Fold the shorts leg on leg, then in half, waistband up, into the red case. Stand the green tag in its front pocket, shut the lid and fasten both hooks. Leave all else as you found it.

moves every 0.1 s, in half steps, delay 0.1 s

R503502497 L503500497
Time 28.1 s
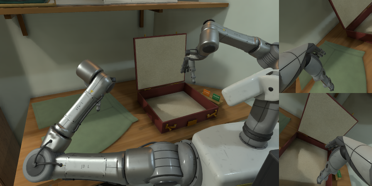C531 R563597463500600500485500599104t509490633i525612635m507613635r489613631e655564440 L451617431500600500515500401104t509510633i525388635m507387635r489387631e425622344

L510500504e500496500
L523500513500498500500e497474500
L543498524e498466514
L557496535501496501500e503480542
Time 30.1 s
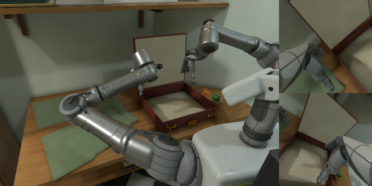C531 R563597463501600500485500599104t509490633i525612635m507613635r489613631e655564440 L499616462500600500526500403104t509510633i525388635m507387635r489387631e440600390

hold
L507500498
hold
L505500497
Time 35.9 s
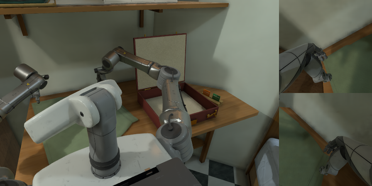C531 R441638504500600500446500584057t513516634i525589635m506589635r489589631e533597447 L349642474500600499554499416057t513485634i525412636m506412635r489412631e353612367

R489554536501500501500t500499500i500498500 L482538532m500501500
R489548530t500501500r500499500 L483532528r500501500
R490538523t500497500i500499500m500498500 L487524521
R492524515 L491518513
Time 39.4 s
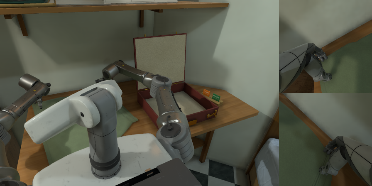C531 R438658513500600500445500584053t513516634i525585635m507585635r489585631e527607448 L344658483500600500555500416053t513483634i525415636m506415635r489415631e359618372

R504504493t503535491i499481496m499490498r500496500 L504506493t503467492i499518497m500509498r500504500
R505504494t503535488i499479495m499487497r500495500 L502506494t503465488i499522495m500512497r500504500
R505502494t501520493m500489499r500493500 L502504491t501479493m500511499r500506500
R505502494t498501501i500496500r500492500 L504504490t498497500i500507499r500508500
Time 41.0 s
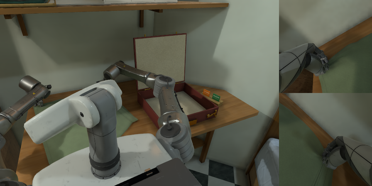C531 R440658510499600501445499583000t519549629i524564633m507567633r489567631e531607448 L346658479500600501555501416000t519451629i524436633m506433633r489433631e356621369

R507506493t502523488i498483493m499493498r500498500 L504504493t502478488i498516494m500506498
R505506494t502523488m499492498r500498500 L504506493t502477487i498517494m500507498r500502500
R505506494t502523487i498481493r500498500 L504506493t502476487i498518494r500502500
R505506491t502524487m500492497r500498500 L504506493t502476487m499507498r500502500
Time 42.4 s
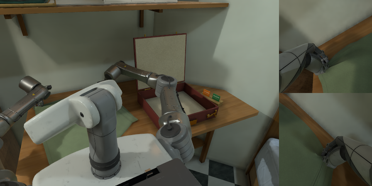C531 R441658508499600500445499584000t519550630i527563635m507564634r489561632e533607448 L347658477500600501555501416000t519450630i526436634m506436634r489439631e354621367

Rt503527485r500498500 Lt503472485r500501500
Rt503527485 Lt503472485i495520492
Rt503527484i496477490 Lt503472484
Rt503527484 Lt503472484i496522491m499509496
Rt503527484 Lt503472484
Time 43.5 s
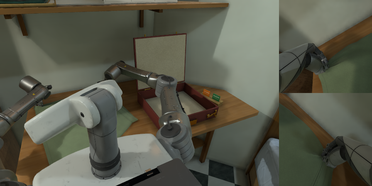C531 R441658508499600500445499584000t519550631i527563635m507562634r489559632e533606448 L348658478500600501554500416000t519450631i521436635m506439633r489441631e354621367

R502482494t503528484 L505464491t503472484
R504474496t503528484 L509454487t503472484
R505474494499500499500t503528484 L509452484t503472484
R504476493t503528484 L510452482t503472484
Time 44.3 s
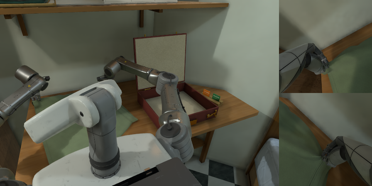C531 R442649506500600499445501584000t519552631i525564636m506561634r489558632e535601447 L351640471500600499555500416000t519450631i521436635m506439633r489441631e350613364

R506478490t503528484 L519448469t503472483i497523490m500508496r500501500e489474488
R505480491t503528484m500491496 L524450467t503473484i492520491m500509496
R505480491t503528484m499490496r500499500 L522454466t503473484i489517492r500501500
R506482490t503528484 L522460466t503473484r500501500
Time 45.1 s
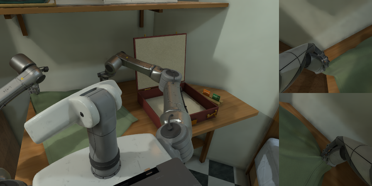C531 R445642503500600499445501583000t519553631i527561635m506560634r489556632e539597447 L361621457500600500555500416000t519447630i528438635m507439634r489443631e345605358

R505488488t503528483 L524474460t503473484m499509496
R504488490t503528483 L523478462t503473484r500501500
R505490491t503528483 L522480466t503473484m500509496
R504492493t503528483 L518486473t503472483
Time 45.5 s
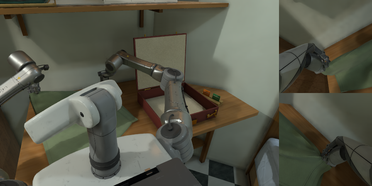C531 R446639501500600499445501583000t519553631i527561635m506560634r489556632e540596447 L365617450500600500555500416000t519447631i529439635m506440634r489443631e343604356

R504494496t503528483 L513490479t503472483
R503496497t503528483 L508494488t503472484
Rt503528483 Lt503472484
Rt503528483 Lt503472483
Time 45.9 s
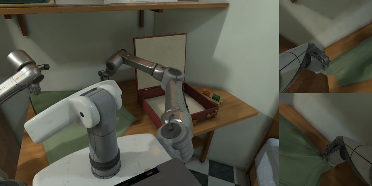C531 R446639500500600499445501583000t519553631i527561635m506560634r489556632e541596447 L368615446500600499555500416000t519447631i529439635m506440634r489444631e342604355

Rt503528483 Lt503472483m500510496
Rt503528483 L500498497t503472483
Rt503528483 Lt503472483
R500498497501502499500t503528483 Lt503472483i492522490r500501500
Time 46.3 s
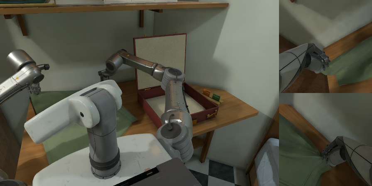C531 R446639500500600499445501583000t519553631i527561635m506560634r489556632e541596447 L368615446500600499555499416000t519447631i529438635m507440634r489444631e342603355

Rt503528483 Lt503472483
Rt503528483 Lt503472483
Rt503528483 Lt503472483
Rt503528483 Lt503472483
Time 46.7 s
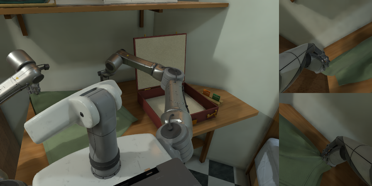C531 R446639500501600499446501584000t519553631i527561635m506560634r489556632e540596447 L368615446500600499555499416000t519447631i528438636m507440634r489445631e342603355

Rt503528483 Lt503472483
Rt503528483 Lt503472483
Rt503528483 Lt503472483
Rt503528483 Lt503472483
Rt503528483 Lt503472483
Rt503528483 Lt503472483 B498500500
Rt503528483 Lt503472483 B490499500
Rt503528483 Lt503472483 B477497500
Rt503528483 Lt503472483 B463495500
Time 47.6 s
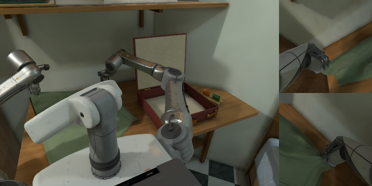C531 R447639499501600499446501584000t519553631i527561635m506560634r489556632e541596445 L369615445500600499555499416000t519447631i528438636m507440634r489445631e343603353

Rt503528483 Lt503472483 B452493500
Rt503528483 Lt503472483 B445492500
Rt503528483 Lt503472483 B443492500
Rt503528483 Lt503472483 B444493500
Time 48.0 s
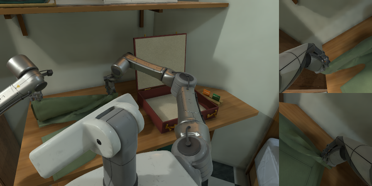C531 R458638482501600500446501584000t519553631i527561635m506560634r489556632e553595428 L380614427500600499555499416000t519447631i528438636m507440634r489445631e354603336

Rt503528483 Lt503472483 B449494500
Rt503528483 Lt503472483 B457494500
Rt503528483 Lt503472483 B469495500
Rt503528483 Lt503472483 B483498499
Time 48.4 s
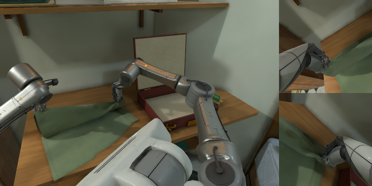C531 R471638463501600500446501584000t519553631i527561635m506560634r489556632e564596410 L393614408500600499555499416000t519447631i528438636m507440634r489445631e367604318

Rt503528483 Lt503472483
Rt503528483 Lt503472483
Rt503528483 Lt503472483
Rt503528483 Lt503472483
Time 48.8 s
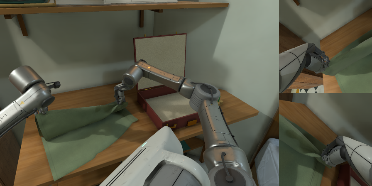C531 R473639460501600499446501584000t519553631i527561635m506560634r489556632e567596406 L395615406500600499554499416000t519447631i528438636m507440634r489445631e369604315

Rt503528483 Lt503472483
Rt503528483 Lt503472483
Rt503528483 Lt503472483
Rt503528483 Lt503472483
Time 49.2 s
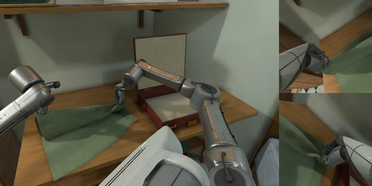C531 R473639460501600500446501584000t519553631i527561635m506560634r489556632e567596406 L395615405500600499554499416000t519447631i528438636m507440634r489445631e369604314

Rt503528483 Lt503472483
Rt503528483 Lt503472483
Rt503528483 Lt503472483
Rt503528483 Lt503472483
Rt503528483 Lt503472483
R501498496501500501500t503528483 L505502491501500501500t503472483
R504498493503500503500t503528483 L509504484t503472483
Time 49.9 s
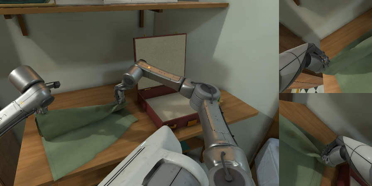C531 R473639460501600500446501584000t519553631i527561635m506560634r489556632e567596406 L395615405500600499554499416000t519447631i528438636m507440634r489445631e369603314

R506500490507500504500t503528483 L513508477504500501500t503472483
R505500488509500505500t503528483 L517512472506500502500t503472483
R506502487509500505500t503528483 L519516469506500505500t503472483
R509502487510500506500t503528483 L519518466506500505500t503472483e486502477
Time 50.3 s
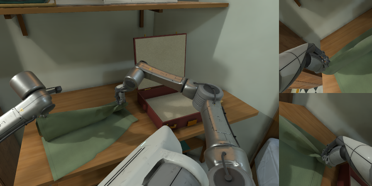C531 R474639458498600504446496584000t519553631i527561635m506560634r489556632e571596405 L398617401498600502555503416000t519447631i528438636m507440634r489445631e367606312

R508504485509500508500t503528483 L521522465506500502500t503472483i493523490e483492471
R508504485509500508500t503528483e507504501 L519522466506500502500t503472483e487500475
R506506487510500506500t503528483e520510496 L518522468506500502500t503471483
R508508488510498506500t503528483e520514496 L518524471506500502500t503471482i494523489m499510495
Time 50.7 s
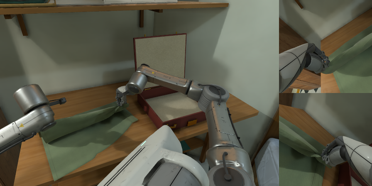C531 R475640456493599511446487583000t519553631i527561635m506560634r489556632e576596404 L402622394495600507555509417000t519447631i527439636m507441634r489445631e364606306

R508506488510500506500t503528483e521510494 L518526473507500504500t503470482
R508506485510500506500t503528483e518506495 L517526472506500505500t503470482
R508506488510500506500t503528483 L515528474504500504500t503470482
R508508488509500508500t503527483r500499500 L516526476504500501500t503470482
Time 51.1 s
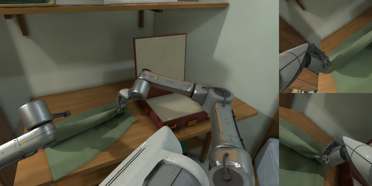C531 R476642454488597520447477582000t519554631i527561635m506560634r489556632e581598403 L405628388492599513554515417000t519447631i528439636m506441634r489445631e362611302

R508508488509500508500t503526484i494477489 L514528478503500503500t503470482
R508510488510500506500t503526484m500490495 L514532478503500503500t503470482
R505510488510498506500t503526484 L514534478503500503500t503470482
R505512488510500506500t502525485i495475489 L513534479504500504500t503470482
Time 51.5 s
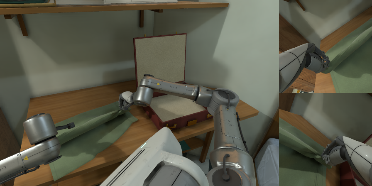C531 R478644452482594528448467579000t520556630i525562636m506560635r489555632e587601401 L409635383489598516554519418000t519447631i528439636m506441634r489445631e362618299

R508516488510500506500t502524485 L512536481504500504500t503470482
R506514490510500506500t502524485m500490495 L512536481504500501500t503470482e501522490
R505514491510500506500t502524485i493477489m500490495 L510536482503500503500t503470482
R505512491509500505500t502524485 L508530485503500503500t503470482
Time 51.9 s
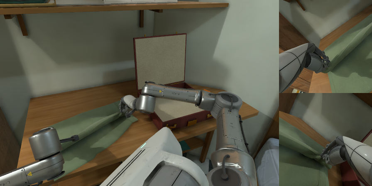C531 R479648450477591535450458576000t520557629i528560636m506559634r489555632e590604400 L411643379487597520553524419000t519447631i528439636m506441634r489445631e361623297

R504510493507500504500t502524485 L506524490t503470482
R504506496506500502500t502524485 L505516491501500501500t503470482
Rt502524485 L502508494501500501500t503470482
Rt502524485 Lt503470482
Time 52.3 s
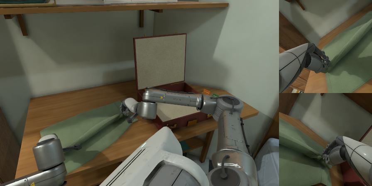C531 R479650449474588539451453574000t520557629i526562636m506559634r489555632e592607399 L412648378486597521553526419000t519447631i528439636m506441634r489445631e362626296

R500498497t502524485 Lt503470482
Rt502524485 Lt503470482
Rt502524485 Lt503470482
Rt502524485 Lt503470482
R501498499t502524485 L501500496t503470482
R503498497t502524485 L502500494t503470482
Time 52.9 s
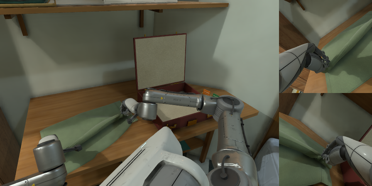C531 R479650449475588539451453574000t520557629i526562636m506559634r489555632e592607400 L412649378486597521553526419000t519447631i528439636m506441634r489445631e362626296

R504500493501500501500t502524485 L505500491499500499500t503470482
R506500490t502524485 L508500488497500497500t503470482
R508500488t502524485 L508500485497500497500t503470482
R508500488t502524485 L508500485496500499500t503470482
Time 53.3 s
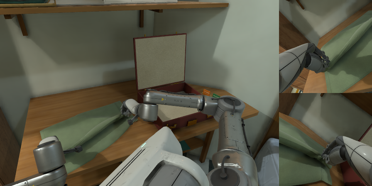C531 R480650448474588540451452573000t520557629i526562636m506559634r489555632e593607399 L414649376487597520553524419000t519447631i528439636m506441634r489445631e362627296

R506502490501502501500t502524485 L509502484494500498500t503470482
R506502490t502524485 L509504484496500496500t503470482
R508502488501500501500t502524485 L509504484496500496500t503470482e506516500
R508502488t502524485 L510506485494500498500t503470482e514544505
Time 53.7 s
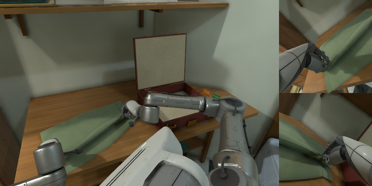C531 R482651446474587541452452573000t520557629i526562636m506559634r489555632e594608398 L415650373489598517554520418000t519447631i528439636m506441634r489445631e362627296

R506504490t502524485 L509508487494500498500t503470482e523566507
R508506491501500501500t502524485 L506510487494500498500t503470482e530576505
R508506491t502524485 L506510487t503470482e529568504
R505506491t502524485 L506510490497498497500t503470482e521546503
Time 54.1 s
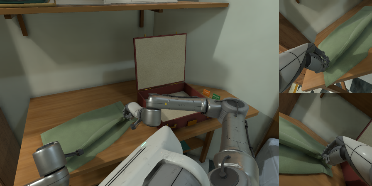C531 R483653444472587541453450573000t520557629i526562636m506559634r489555632e597608397 L417652370492599513554515417000t519447631i528439636m506441634r489445631e368643297

R504506493t502524485 L505510491t503470482e513528501
R502504494t502524485 L504508493497500500500t503470482
R504502496503500500500t502524485 L502506494t503470482
Rt502524485 Lt503470482
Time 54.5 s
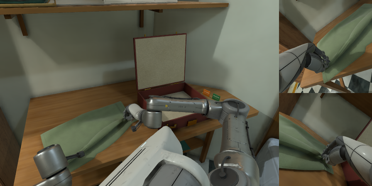C531 R484654443472587542453450573000t520557629i526562636m506559634r489555632e597609397 L418655368493599511554513417000t519447631i528439636m506441634r489445631e370647297

R501498499500500500500t502524485 Lt503470482
Rt502524485 Lt503470482
Rt502524485 Lt503470482
Rt502524485 Lt503470482
Rt502524485 Lt503470482
Rt502524485 Lt503470482
Rt502524485 Lt503470482
Rt502524485 Lt503470482
Rt502524485 Lt503470482
Rt502524485 Lt503470482
Rt502524485 Lt503471482
R501496499t501516491i496480491m500493496r500501500 Lt502479488i494518492m500507497r500499500
Rt498498500i498491496m500499499r500505500 Lt499497498i496508497m500501499r500495500
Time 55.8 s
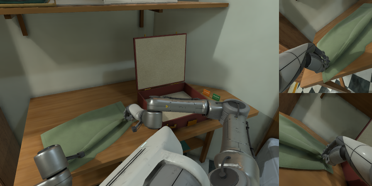C531 R484654443472587542453450572000t520557629i526562636m506559634r489555632e597609397 L418655368493599511554513417000t519447631i528439636m506441634r489445631e370647297

Rt497483505i499500499m500503501r500508500 Lt498512502i497500499m501497500r500492500
Rt496480505i499502499m501504501 Lt497515503i497499499m501496501
Rt496479505i499502500m501505501 Lt497514502i498499499m501496501
Rt498490502m500502500 Lt499508501
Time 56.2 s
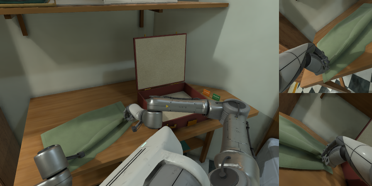C531 R484654443472587542453450572005t517541634i526562635m507563635r489563632e597609397 L418655368493599511554513417006t517460634i525438635m507438635r489437631e370647297

Rt499496500i499503500m500503500r500504500 Lt499505500i500496500m500496500r500496500
R500496497t500501500i500501500m500501500r500502500 L500496500t500501500i501497500m499498500r500497500
Rt500498500i500504500m500504500r500505500 Lt500503500i501495500m499496500r500495500
R501494499t500500499i500502500m500501500r500501500 Lt500501500i500498500m500498500r500498500
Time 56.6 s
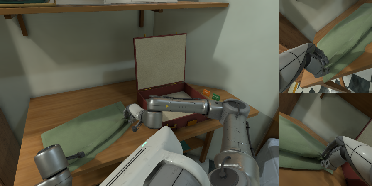C531 R484654443472587542453450572014t516535634i525565635m507565635r489566632e597609397 L418655368493599511554513417015t516466634i525434635m507434635r489434631e370647297

R501494499t499497500i500504500m500504500r500504500 L500496497t499504500i500495501m500495500r500495500
R500494497t500499500i500501500m500501500r500501500 Lt500502500i500498500m500498500r500498500
R499492499499500499500t499496500i500504500m500504500r500504500 L501496499499500499500t499504500i500495500m500496500r500495500
R499490499494502498500t500499500i500501500m500501500r500501500 L501494499499502499500t500501500i500499500m500499500r500499500
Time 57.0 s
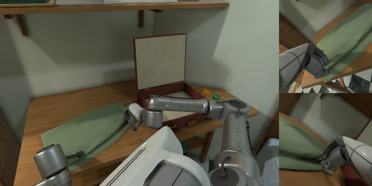C531 R484653443473587542453450573020t516533634i525568635m507569635r489569632e597608397 L418654368493599510554513417023t515469634i525430635m506430635r489429631e370646298

R499488499491504495500t499496500i500504500m500504500r500504500 L499490499497504497500t499504500i500496500m500496500r500496500e491484498
R499484499490504494500t500499500i500501500m500501500r500501500 L499486499496504496500t500502500i500499500m500498500r500499500e486472498
R499480499488504492500t499496500i500504500m500504500r500504500 L496482502496502496500t499505500i500496500m500496500r500496500e486466501
R497476497487504491500t500499500i500501500m500501500r500501500 L495476506496502496500t500502500i500499500m500499500r500499500e486462504
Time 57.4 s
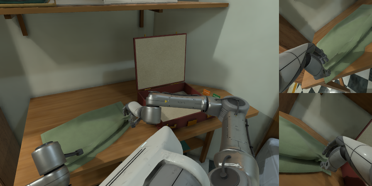C531 R484651443476590537453456576026t515530634i525572635m507572635r489573632e596606398 L418652368495600508553510416030t515472634i525426635m506426635r489426631e368643298

R497474497487502491500t499496500i500504500m500504500r500504500 L495472506494504498500t499504500i500496500m500496500r500496500e482454503
R497470497488502492500t500499500i500501500m500501500r500501500 L493470507494504498500t500501500i500499500m500499500r500499500e477440501
R497466495487504494500t499496500i500504500m500504500r500504500 L493468507496504496500t499504500i500496500m500496500r500496500e479438497
R497464495485504492500t500499500i500501500m500501500r500501500 L493464507496504496500t500501500i500499500m500499500r500499500e481438497
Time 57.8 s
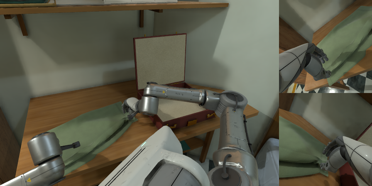C531 R484646442483594529452467581032t515527634i525575635m507575635r489576632e592600399 L417647370497600504551505414036t514476634i525423635m506423635r489422631e364632299

R496464496487504491500t499496500i500504500m500504500r500503500 L492462509496504496500t499504500i500496500m500496500r500496500e484434497
R496464496488504492500t499494500i500506500m500506500r500506500 L491462510496504496500t499507500i500493500m500493500r500493500e486436495
R498476496493502496500t499491500i500508500m500508500r500508500 L495474506e493460496
R500490497i500506500m500506500
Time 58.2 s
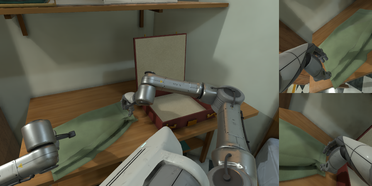C531 R483638441490598519453479586044t514521634i525581635m507581635r489582632e588595400 L415639373500600500548500412049t513482634i525417635m506416635r489416631e361616298

hold
hold
hold
hold
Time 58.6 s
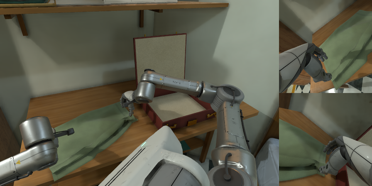C531 R483637441490598518453479586053t513516634i525585635m507586635r489586632e588594401 L415639373500600500548500412053t513484634i525415635m506414635r489414631e361616298

R494498498497500497500 L504498501499500499500e500492503
R489498498493498496500 L507498504496498496500e504484511
R481500497488498492500 L510502506493496496500e504482514
R477504499485496490500 L513506509491496495500e508482521
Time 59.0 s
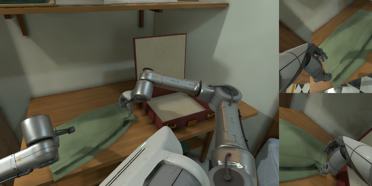C531 R482638441492599514452484586053t513516634i525585635m507586635r489586632e586594401 L416639373502600497549497413053t513484634i525415635m506414635r489414631e361614298

R474504499482496490500 L515508510490496494500e507484519
R476510497481496488500 L513514509490496494500e507488517
R479512497481496488500 L510518509490496494500e508490518
R480518498481496488500 L510520506488496492500e505494512
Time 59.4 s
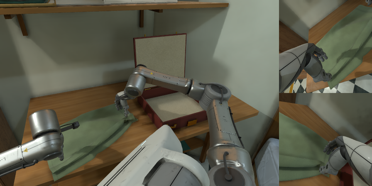C531 R476640440502600498449503586053t513516634i525586635m507586635r489586632e574595405 L420642376507599488552486415053t513484634i525415635m506414635r489414631e363610303

R486522501481496488500 L506522505488496492500e505502510
R490522499481496488500 L504522504490496494500
R496530499482496490500 L503530500491498495500
R496532502485498490500 L500528500494498495500
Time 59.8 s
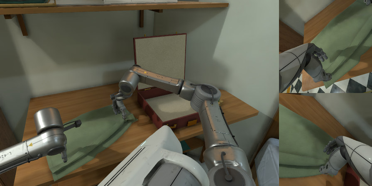C531 R474645440510598485447518583053t513516634i525586635m507586635r489586632e568597406 L421647377512597481553477418053t513484634i525415635m506414635r489414631e364610305

R499534501488498492500 L500524500494498495500
R500530500493498496500 L499518499
R501516499497500497500 L500508497499500499500
hold
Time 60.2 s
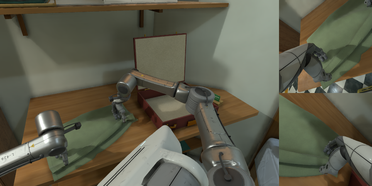C531 R474652440515596477447528580053t513516634i525586635m507586635r489586632e563600407 L421652377515596477553472420053t513484634i525415635m506414635r489414631e364613305

L501498499
R501498499
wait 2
R501498499
R501500499 L500500497
hold
